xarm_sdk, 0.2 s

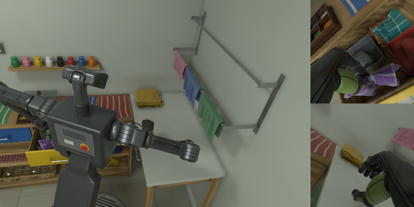R 400 -195 312, 54 20 -82, 77 29 58, 39, tips 15 20 124, 21 74 125, 4 74 125, -13 75 121, -27 76 109. L 177 411 180, -22 -12 -97, -85 -46 25, 0, tips 14 -38 125, 21 -51 126, 5 -50 126, -13 -47 121, -27 -49 109. Base. Camera -683 -506 1383, 78 18 -60, 30 -95 10
right.set_servo_cartesian([399.9, -194.7, 312.3, 144.9, 0.1, 110.3])
right.set_gripper_position(346)
right.move_thumb(15.2, 20.0, 123.9)
right.move_index(21.4, 74.0, 125.2)
right.move_middle(3.5, 74.1, 125.4)
right.move_ring(-12.5, 74.7, 121.4)
right.move_little(-27.0, 76.3, 109.3)
left.set_servo_cartesian([177.1, 410.7, 179.7, 165.7, -0.2, -61.5])
left.set_gripper_position(0)
left.move_thumb(14.0, -38.3, 124.7)
left.move_index(21.4, -51.0, 125.8)
left.move_middle(4.5, -50.0, 125.8)
left.move_ring(-12.9, -46.8, 121.2)
left.move_little(-27.5, -49.1, 109.4)
base.move(0.0, 0.0, 0.0)

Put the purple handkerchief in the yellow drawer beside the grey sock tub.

right.set_servo_cartesian([400.2, -194.9, 312.1, 144.9, 0.1, 110.3])
right.set_gripper_position(347)
right.move_thumb(15.5, 20.4, 123.9)
right.move_index(21.3, 73.7, 125.2)
right.move_middle(3.6, 73.7, 125.3)
right.move_ring(-12.5, 74.8, 121.4)
right.move_little(-27.1, 76.0, 109.3)
left.set_servo_cartesian([167.9, 415.8, 173.1, 163.9, -0.4, -61.5])
left.move_thumb(17.3, -61.5, 115.3)
left.move_index(19.5, -35.7, 119.0)
left.move_middle(4.1, -43.0, 122.0)
left.move_ring(-12.8, -46.6, 121.1)
left.move_little(-27.5, -49.3, 109.4)
